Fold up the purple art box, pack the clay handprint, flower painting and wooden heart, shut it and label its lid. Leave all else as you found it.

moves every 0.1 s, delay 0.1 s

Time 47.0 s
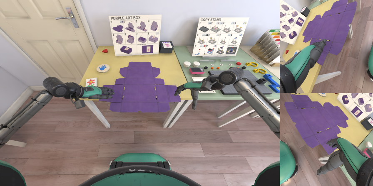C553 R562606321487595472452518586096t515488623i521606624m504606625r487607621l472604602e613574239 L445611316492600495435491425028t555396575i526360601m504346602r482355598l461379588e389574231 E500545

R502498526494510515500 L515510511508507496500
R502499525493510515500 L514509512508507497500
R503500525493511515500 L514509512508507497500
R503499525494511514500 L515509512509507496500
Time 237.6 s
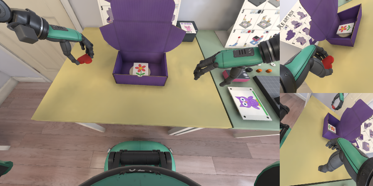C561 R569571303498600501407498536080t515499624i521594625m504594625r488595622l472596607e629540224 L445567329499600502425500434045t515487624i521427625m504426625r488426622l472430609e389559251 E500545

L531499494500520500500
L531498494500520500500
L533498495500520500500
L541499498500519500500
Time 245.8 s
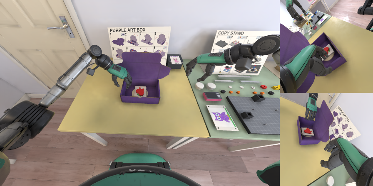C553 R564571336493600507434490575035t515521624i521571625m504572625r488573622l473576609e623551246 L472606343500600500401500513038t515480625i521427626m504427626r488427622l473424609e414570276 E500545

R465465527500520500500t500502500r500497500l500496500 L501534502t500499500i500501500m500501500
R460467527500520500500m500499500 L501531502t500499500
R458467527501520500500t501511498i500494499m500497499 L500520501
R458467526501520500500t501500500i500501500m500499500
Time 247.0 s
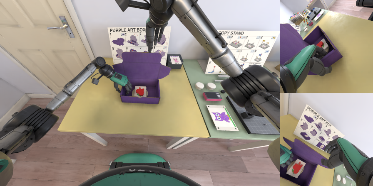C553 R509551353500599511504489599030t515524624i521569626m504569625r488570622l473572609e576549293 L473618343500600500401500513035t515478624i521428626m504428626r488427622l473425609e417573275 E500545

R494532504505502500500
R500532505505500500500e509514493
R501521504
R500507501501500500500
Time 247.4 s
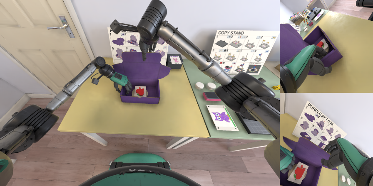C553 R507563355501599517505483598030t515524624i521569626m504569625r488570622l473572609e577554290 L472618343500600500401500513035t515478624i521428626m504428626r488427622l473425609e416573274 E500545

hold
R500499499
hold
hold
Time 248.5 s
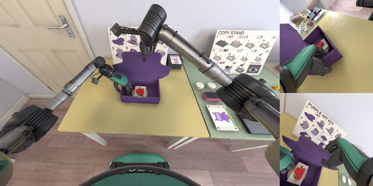C553 R507562355501598518505482598026t515526624i521566626m504567625r488568622l473570609e578554290 L472618343500600500401500513031t515476624i521431626m504431626r488429622l472427609e416573275 E500545

R500500499502500500500t500504500i500494500m500495500r500495500l500495500 Lt500496500i500506500m500506500r500506500l500505500
Rt500504500i500494500m500495500r500495500l500495500 Lt500496500i500506500m500506500r500505500l500505500
R500500499502500500500t500504500i500493500m500495500r500495500l500495500 Lt500496500i500506500m500506500r500506500l500505500
Rt500504500i500493499m500495500r500495500l500495500 Lt500496500i500506500m500506500r500506500l500505500
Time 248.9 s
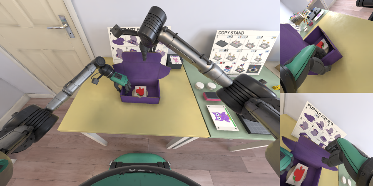C553 R507562355501598520505480598013t515531624i521559626m504561625r488561622l473564609e578554290 L472618343500600500401500513018t515471624i521438626m504438626r488436622l472434609e416573275 E500545

R500500500501500500500t500504500i500493499m500495500r500495500l500495500 Lt500496500i500506500m500506500r500506500l500505500
R500500500501500500500t500504500i500494500m500495500r500495500l500495500 Lt499495500i500506500m500506500r500506500l500505500
R500500499502500500500t500505500m500495500r500494500l500495500 Lt499495500i500504500m500506500r500506500l500505500
Rt500505500i500499500m500495500r500495500l500495500 Lt500495500i500501499m500501499r500506500l500505500
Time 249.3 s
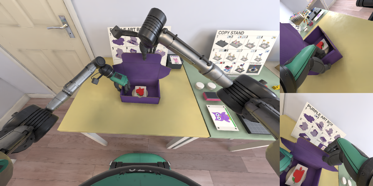C553 R507563355501597522505478597003t515536624i521552626m504555625r488555622l473558609e579555290 L473618343500600500401500513008t515467625i521443626m504444626r488443622l472440609e416573275 E500545

R500500499503500499500t500503499i500497499m500499500r500493500l500493500 Lt501494498i499506498m500502498r500507500l500509500
R500501499509500499500t501509496i500493497m500499498r500494500l500493500 Lt501488495i499509496m500503497
R500502498516500499500t502515494i499490496m500498498r500497499 Lt502483493i499512496m501506497r501504498
R500503497519500499500t502518493i499490496m500497498r501496498l500499499 Lr501505498
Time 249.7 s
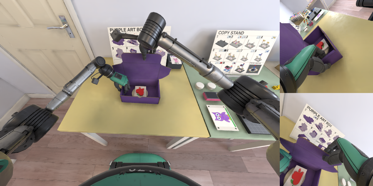C553 R507563355502596529505471596000t515536625i521551626m504552625r487551623l472551610e580556289 L473618343500600500401500513006t515466625i521445626m504445625r487448623l472447610e416573275 E500545

R501504497520500499500i499492497r501496498l501498499 Lt502483494l501501499
R501504498521500500500r501497498 Lm500504499r500504498
R501505498521501500500t501516494l501497499e511508490
R501508497520501499500 Lr501504498
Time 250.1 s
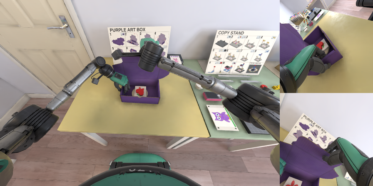C553 R507563355503582557504442582000t515537624i521550625m504551624r487550622l472553610e586560284 L473618343500600500401500513005t515466624i521446626m504446625r487448622l472449609e416573275 E500545

R500510495520501499500
R501512494520501499500
R501513494521501500500 Ll500500501
R501514494521501500500e502511492
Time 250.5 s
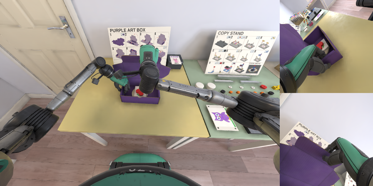C552 R507564353504562578502422562000t515537624i521550625m504551624r487551622l472554610e588565281 L473618344500600500401500513005t515466624i521446626m504446625r487448622l472449609e416573275 E500545

R501516494520501500500e500510493
R501517496520501499500e498510494 Ll501502499
R501519497520501499500e495511495
R501521498520501500500e492511496
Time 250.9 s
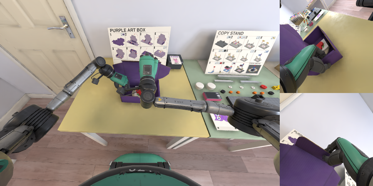C552 R507568350505536593501407536000t515538623i521551626m504552624r487551622l472553610e588568278 L473618344500600501401500513005t515465624i521446626m504446625r488448622l472449610e416573275 E500545

R501522499520500500500
R501524504519500500500
R501526507516500500500
R501519506509500500500
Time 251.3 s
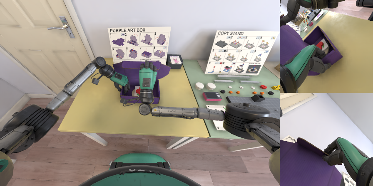C552 R507575350505509599500400509000t515538624i521551626m504552624r487551622l473550609e583573278 L473618344500600500401500513004t515466624i521446626m504446625r488448622l472449609e416573275 E500545

hold
Rt501514495i499489495m501495497
hold
Rt501510496i499491496m501496498r501497498 Lt501487496i500507498m500503499l500501500
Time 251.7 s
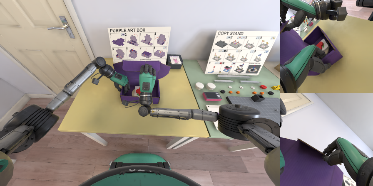C552 R507577351505502600500400502000t515538624i522553626m504554625r487552622l473549609e582574278 L473618344500600500401500513004t515466624i521446626m504446625r488448622l472449609e416573275 E500545

R501500502495501500500t500504499i499497499m500499500r500499500 Lt500495499i500502499m500501500r500501499l500501500
R500495502492500500500t500499500i499500500m499500500r500501500l500501500 Lt500501500i500499500m500499500r500499500l500499500
R501491502491500501500t500499500i500501500m499502500r500501500l500502500 Lt500501500m500499500r500498500l499498500
R501489501492500501500t500498500i500502500m500502500r500502500l500503500 Lt500502500i500498500m500498500r500498500
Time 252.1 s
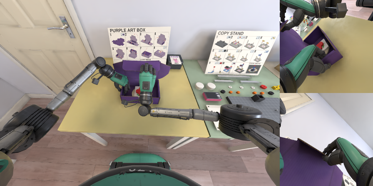C552 R507576351505509599500400509002t515537624i521554626m504554625r487553623l473550609e584573277 L473618343500600500401500513007t515467624i521444626m504445626r487447622l472449609e416573275 E500545

R502488500491500501500t500497500i500502500m500503500r500502500l500503500 Lt500502500i500498500m500497500r500498500l500498500
R504487499490500500500t500494500i500507499m500506500r500503499l500505500 Lt500505500i500492500m500492500r500493500l500494500
R506486498490500500500t500488501i500515500m500511501r500515499l500520500e513490501 Lt500510500i499487499m500488499r501488499l501483500
R509485496489500501500t500485501m500513501r500519500l500525499 L500496500t500512500i500486499m500488499r500483500l500483500
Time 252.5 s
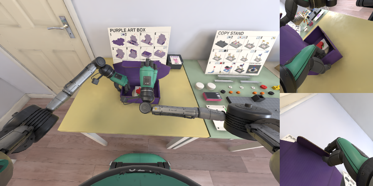C553 R508572350505520598501402520008t515534624i521557626m504558625r487556622l473554609e587571277 L472618343500600500401500513013t515469624i521441626m504442626r487444622l472446609e416573275 E500545

R514483492489500501500t500489501i500512500m500511501r500515500l500515500 L500476500t500507500m500490500r500488499
R521482487490500500500t500495500l500507500 L498455500500499499500r500492500l501491499
R533483483492500500500 L489452501500498495500i500499500
R544486482494500501500l499500500e543479476 L478461502499496491500r500499500
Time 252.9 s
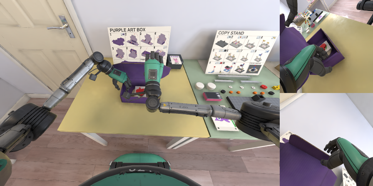C553 R515565346505536593501407536036t515521625i522572626m504571626r487573622l473575609e599565273 L472606344501600501401501512036t515479624i521427625m504428625r488428622l472427609e413570275 E500545

R551494485496500501500i499500500e546475469 L466472504499493487500l500499500
R554500490e544473463 L459478505499492483500e477497484
R556503493e540472458 L456482506498491482500
R556503494e535469456 L458483506498491483500
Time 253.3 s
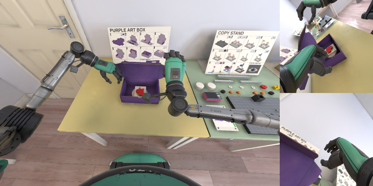C553 R537563340504541591502409541036t515521624i521573626m503572626r487573622l472574609e618554258 L458594345522598501402522502036t515479624i521428625m504428625r488427622l473425609e404569270 E500545

R557503494 L472489507494489486500
R553503494r500499500 L488494508490488490500
R534503496 L497497509487487492500
L499498509487487493500
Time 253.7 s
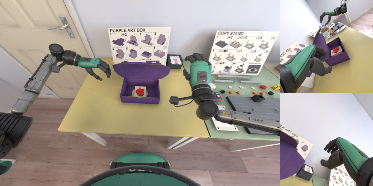C552 R559564338504541591502409541036t515521624i521573626m503572626r487573622l472574609e627542242 L449590348540592497409539483036t515479624i521428625m504428625r488427622l473425609e403569268 E500545

L498498509487487492500
L498499509487487492500
L498498509487486493500
L499498508487486493500
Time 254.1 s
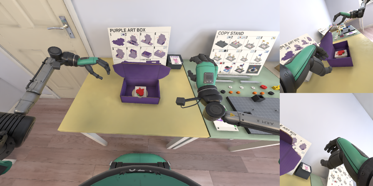C553 R560565338504541591502409541036t515521624i521573626m503572626r487573622l472574609e627542241 L449589352552585489420543459036t515479624i521428625m504428625r488427622l473425609e404570268 E500545

L499498508487487492500
L498498508487487492500
L498498508487487493500
R500499500 L498498508487487493500
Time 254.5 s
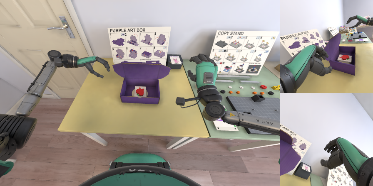C552 R560565338505541591502409541036t515521624i521573626m503572626r487573622l472574609e627542241 L448588355564576485435542436036t515479624i521428625m504428625r488427622l473425609e404571267 E500545

L498498508488487492500
L498498507488486492500
L499498507487486493500
L499498507487487493500
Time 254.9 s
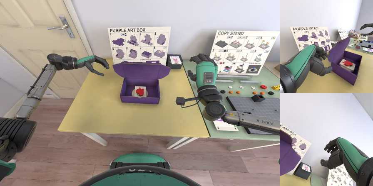C552 R560564338505541591502409541036t515521624i521573626m503572626r487573622l472574609e627542241 L448587358575565485454534418036t515479624i521428625m504428625r488427622l473425609e403573264 E500545

L499498507487487492500
L499498507487487492500e494501492
L498499507487487492500
L498499507487487493500
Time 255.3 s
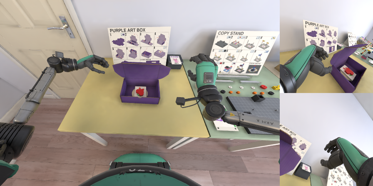C553 R560564338505541591502409541036t515521624i521573626m503572626r487573622l472574609e627542241 L448585362584553489474522406036t515479624i521428625m504428625r488427622l473425609e402574261 E500545

L499498507487487493500
L500498506488487493500
L500499504492492495500
hold
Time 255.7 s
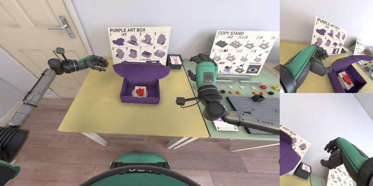C553 R560564338505541591502409541036t515521624i521573626m503572626r487573622l472574609e627542241 L448584365590543497494506400036t515479624i521428625m504428625r488427622l473425609e400574258 E500545

hold
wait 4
R499500500
hold
hold
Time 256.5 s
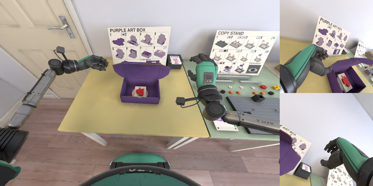C553 R560564338505541591502409541036t515521624i521573626m503572626r487573622l472574609e627542242 L448584365591542497494505400036t515479624i521428625m504428625r488427622l473425609e400574259 E500545

hold
R501500500
R502502501499501499500
R503504505497502499500
R505507509495503498500
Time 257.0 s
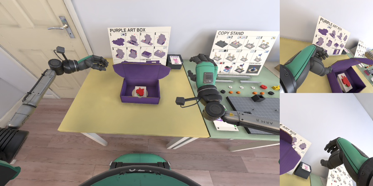C552 R561566339506542590502409542036t515521624i521573626m503572626r487573622l472574609e627542242 L448584365591542497494505400036t515479624i521428625m504428625r488427622l473425609e400574259 E500545

R508511512493504498500
R510514514490505497500
R512517516488506497500e498506505
R513519517486506498500e497508505
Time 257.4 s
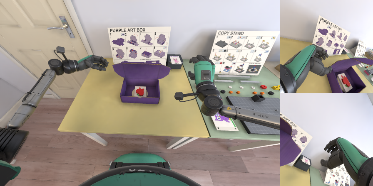C553 R565572344514554583502416554036t515521624i521573626m503572626r487572622l472574609e626543244 L448584365591542497494505400036t515479624i521428625m504428625r488427622l473425609e400574259 E500545

R514522517484506498500e496509506
R513523517482505499500e496509506
R511525517481504501500e495511507
R509524515480502503500e494510508
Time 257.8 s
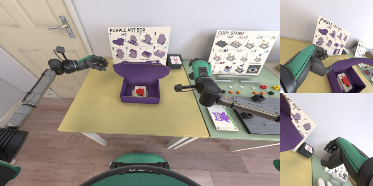C553 R571582351520573566506432573036t515521624i521573626m503572626r487572622l472574609e624548247 L448584365591542497494505400036t515479624i521428625m504428625r488427622l473425609e400574259 E500545

R506523513479501505500e495510507
R503522511479499507500e494512507
R498519509480497510500e493513506
R494516508481495513500e493513505
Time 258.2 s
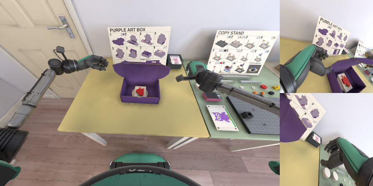C553 R572592355511590541511458590036t515521624i521573626m503572626r487572622l472574609e622552250 L448584365591542497494505400036t515479624i521428625m504428625r488427622l473425609e400574258 E500545

R491510507483494516500e492513505
R488506505485493519500e492515504
R485502504487492522500e492515502
R482502502489492524500e492516501
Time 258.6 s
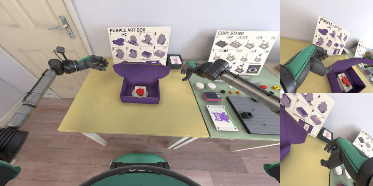C553 R566596357483597519509482598036t515521624i521573626m503572626r487572622l472574609e618559252 L448584365591542497494505400036t515479624i521428625m504428625r488427622l473425609e400574259 E500545

R482500499491492525500e492517499
R483499497493493526500e491518497
R485495498494495526500e491517496
R488492499496496526500e491515496
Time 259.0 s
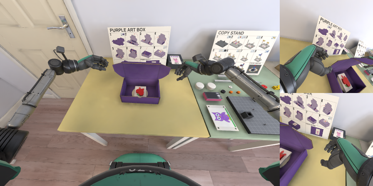C553 R558595356448585506503495600036t515521624i521573626m504572626r487572622l472574609e614566251 L448584365591542497494505400036t515479624i521428625m504428625r488427622l473425609e400574259 E500545

R492490500498497525500e492515496
R497488502500499523500e493514495
R501488502501500521500
R504487502501500519500
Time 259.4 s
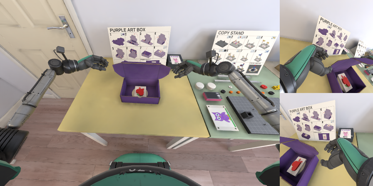C553 R555589356423563503502497600036t515521624i521573626m504572626r487572622l472574609e611571249 L448584365591542497494505400036t515479624i521428625m504428625r488427622l473425609e400574258 E500545

R505488502502501517500
R506490503502502514500
R506493502501502510500e497504497
R505495501501501507500e499501498
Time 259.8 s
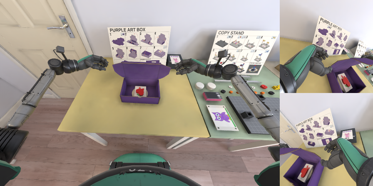C553 R557585358411546506504495600036t515521624i521573626m503572626r487572622l472574609e609575247 L448584365591542497494505400036t515479624i521428625m504428625r488427622l473425609e400574258 E500545

R503497501501501504500
hold
R500499500500500501500
hold
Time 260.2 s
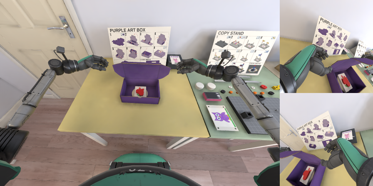C553 R558584358410543507506495600036t515521624i521573626m503572626r487572622l472574609e609575247 L448584365591542497494505400036t515479624i521428625m504428625r488427622l473425609e400574259 E500545

hold
hold
Le494494499
Le488488499
Le486485500
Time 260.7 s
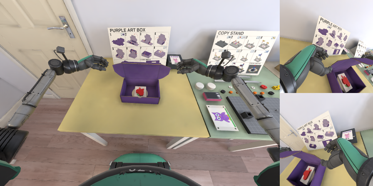C553 R558584358410542507505495600036t515521624i521573626m503572626r487572622l472574609e609576247 L448584365591542497494505400036t515479624i521428625m504428625r488427622l473425609e398572258 E500545

Le488485500
Re504496500
Re508491500
R499500500t500501500i500499500m500499500r500499500l500499500e510488500 Lt500499500m500501500r500501500l500501500
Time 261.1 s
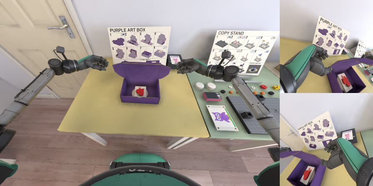C553 R558584358410542507505495600036t515521624i521573626m503572626r487572622l472574609e610574247 L448584365591542497495505400036t515479624i521428625m504428625r488427622l473425609e395568259 E500545

R491499499501501500500t500505500i500494500m500494500r500495500l500494500e508491498 L509499498501498500500t500494500i500504500m500505500r500505500l500505500e497499496
R477500497503503500500e503498496 L523500494503497499500e497502492
R466501496504505500500t500505500i500494500m500494500r500495500l500495500 L532501492505496499500t500495500i500504500m500505500r500505500l500505500
R463500496505506500500t500504500i500494500m500494500r500494500l500495500 L535500492505495499500t500495500i500504500m500506500r500505500l500505500
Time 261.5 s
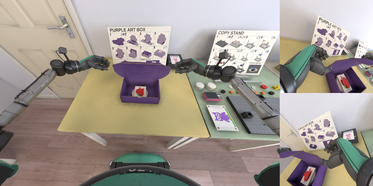C553 R551584358410542511508492599027t515525624i521568626m504567626r487568622l472569609e612572246 L454584364591542501497508400027t515474624i521431625m504432626r488432622l473429609e394569256 E500545

R473500496504505500500t500504500i500494500m500494500l500495500 L526500494503495499500t500496500i500504500m500505500r500505500l500505500
R488499498t499504500i500494500m500494500r500494500l500495500 L513500497t500496500i500504500m500506500r500505500l500505500
R498500499501502500500t499505500i500494500m500494500r500494500l500495500 L502500499500498500500t500496500i500504500m500506500r500505500l500504500
Rt500505500i500494500m500494500r500494500l500495500 L500499500500498500500t500495500i500504500m500506500r500505500l500504500
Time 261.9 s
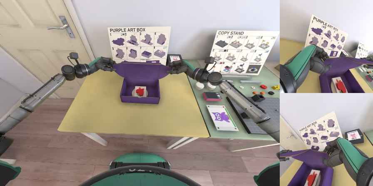C553 R542584357411541518514488598016t515530624i521561626m504560626r487562622l472564609e612572245 L463584362591541507503512401018t515470625i521435625m504439626r488437622l473435609e394570254 E500545

R500500499500502500500t500505500i500494500m500494500r500494500l500495500 L499500499500498499500i500504500m500506500r500505500l500504500
Rt500505500i500493500m501494500r500494500l500495500 L500500499500498499500t500495500i500504500m500506499r500505500l500504500
R500500500500502501500t500505500i500494499m501495499r500494500l500495500 L500500500500498500500t499495500i500504500m500506499r500505500l500504500
R499500500500502501500t500505500m500497499l500495500 L500499500500498500500t499495500i500504500m500505499r500505500l500504500
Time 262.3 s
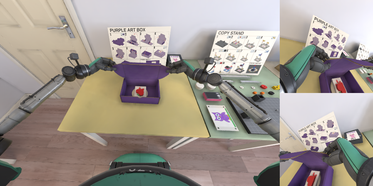C553 R542584357411541520516487598003t515535625i521554626m504553626r487554622l472558609e613572245 L462584362591540510506512401007t516464625i521440625m504445626r488443622l473440609e393570254 E500545

R499500499500502500500t500503499i500497499r500494500l500493500 L500499499500498500500i500505500m500500499r500505500l500504500
R500500499500502500500t501507497i500496499m500498499r501498499l500494500 L500500499500498500500t500500499i500505500r500500499l500504500
R499501498498505500500t501511496i500494498m500497498r501497499 L501501498499495500500i500505500m500499500l500504500
R497501496497509501500r501497498e497508491 L501502497498490500500t500496499i500503500r500502499l500504500
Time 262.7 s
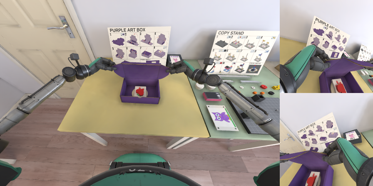C553 R542584357412541523520488597000t515536624i521550625m504552626r487552622l472550609e614571244 L462584362590540513509512401003t515463625i521446625m504446625r487445622l473445609e391568253 E500545

R496500494498512501500m500497499r500497499 L501501495497487500500t501492498i500501499m500501500r500501500e484478496
R497499495498512502500 L502500493497489499500t501487497i500502498m500503499l500502500
R498499496498511501500 L503499494498491498500i500503498m500503498r501503499e498502492
R497500497498510501500 L504499496498491498500e506517490
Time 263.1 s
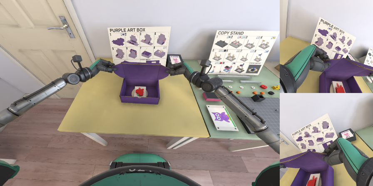C552 R542584355416540535535491593000t515536624i521550625m504551626r487552623l472549609e607580238 L463585360588541526524509403000t515460624i521447625m504445626r487444622l473448609e387563250 E500545

R497500496498510501500 L503499496498490499500m501504498e514530486
R496500494497513502500 L503499495497486499500r500504498e523541481
R494500493497516502500 L503499494497483498500e532547478
R493500492498518502500r501496498 L503499492497481497500
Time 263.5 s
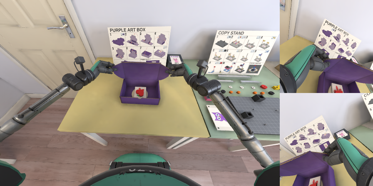C553 R541584354422541548550494586000t515537624i521550625m504551626r487552623l472549609e594591232 L464584359583541539540506408000t514460624i521446625m504445625r487443622l473448609e395577243 E500545

R492501491499518502500e446525483 L504501491498481498500
R490502490501518502500e450519482 L506501490500481498500
R489502489502518501500e454514482 L508502488502481498500
R488503488502518501500e456510483 L509502487502481498500
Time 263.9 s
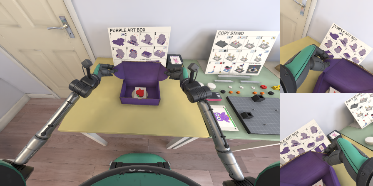C553 R539584351436539566571495571000t515537624i521551625m504551626r487551622l472549609e574600225 L466585355571539559562505422000t514459624i521446625m505445626r487443622l473448609e413593233 E500545

R487503489502518502500e456506484 L510503488502481498500
R483504489504518502500i499493497r500498499e456503484 L513504488503481497500
R479505490505517502500e458501486 L517505488504482497500e564513476
R476506490506517502500e462499489 L520506488505482497500e556506479
